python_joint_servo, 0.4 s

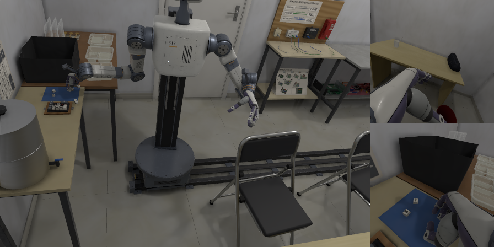R joints -32 -1 68 123 -12 -88 107, 6 -637 47, 17 -45 -88, -93 -36 0, 9, tips 18 30 106, 18 64 108, 7 43 74, -10 40 66, -21 39 60. L joints -3 37 13 139 36 -67 77, 494 263 275, 52 -65 -56, -81 -58 -8, 96, tips 15 12 123, 21 -106 124, 4 -106 125, -13 -107 122, -28 -104 102. Torso joints 681. Base. Camera 1414 -153 955, -77 15 -62, 8 99 13
right.servo_j([-0.551, -0.019, 1.191, 2.138, -0.213, -1.543, 1.871])
right.gripper.move(0.009)
right.move_thumb(0.018, 0.030, 0.106)
right.move_index(0.018, 0.064, 0.108)
right.move_middle(0.007, 0.043, 0.074)
right.move_ring(-0.010, 0.040, 0.066)
right.move_little(-0.021, 0.039, 0.060)
left.servo_j([-0.046, 0.638, 0.226, 2.429, 0.634, -1.173, 1.346])
left.gripper.move(0.096)
left.move_thumb(0.015, 0.012, 0.123)
left.move_index(0.021, -0.106, 0.124)
left.move_middle(0.004, -0.106, 0.125)
left.move_ring(-0.013, -0.107, 0.122)
left.move_little(-0.028, -0.104, 0.102)
torso.move(0.681)
base.move(0.000, 0.000, 0.000)

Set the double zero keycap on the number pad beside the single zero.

right.servo_j([-0.361, 0.041, 1.283, 1.967, -0.438, -1.798, 2.084])
right.move_index(0.018, 0.063, 0.108)
right.move_middle(0.007, 0.043, 0.073)
right.move_ring(-0.010, 0.041, 0.065)
right.move_little(-0.021, 0.039, 0.059)
left.servo_j([-0.049, 0.637, 0.227, 2.429, 0.634, -1.171, 1.344])
